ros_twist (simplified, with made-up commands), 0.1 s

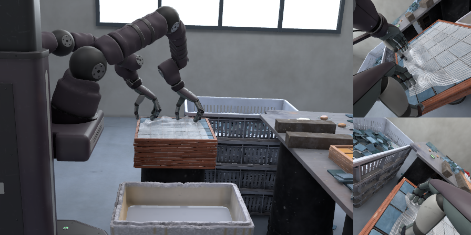R 575 -549 620, 0 6 -100, 1 -100 -6, 64, tips 15 2 140, 21 81 140, 4 81 140, -12 82 136, -28 85 121. L 574 -356 620, -1 8 -100, -10 99 8, 49, tips 15 -10 139, 21 -74 140, 4 -74 140, -13 -75 136, -27 -78 121. Camera -1163 -422 1100, 96 -4 -26, -4 -100 3

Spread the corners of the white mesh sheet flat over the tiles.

right_twist: {linear: {x: 0.028, y: -0.024, z: -0.001}, angular: {x: 0.00, y: 0.00, z: 0.00}}
right_gripper: {position: 0.065}
right_thumb: {thumb_x: 0.000, thumb_y: 0.000, thumb_z: 0.000}
right_index: {index_x: 0.000, index_y: 0.000, index_z: 0.000}
right_middle: {middle_x: 0.000, middle_y: 0.000, middle_z: 0.000}
right_ring: {ring_x: 0.000, ring_y: 0.000, ring_z: 0.000}
right_little: {little_x: 0.000, little_y: 0.000, little_z: 0.000}
left_twist: {linear: {x: 0.021, y: 0.027, z: 0.000}, angular: {x: 0.00, y: 0.00, z: 0.00}}
left_gripper: {position: 0.050}
left_thumb: {thumb_x: 0.000, thumb_y: 0.000, thumb_z: 0.000}
left_index: {index_x: 0.001, index_y: -0.007, index_z: 0.014}
left_middle: {middle_x: 0.000, middle_y: 0.000, middle_z: 0.000}
left_ring: {ring_x: 0.000, ring_y: 0.000, ring_z: 0.000}
left_little: {little_x: 0.000, little_y: 0.000, little_z: 0.000}
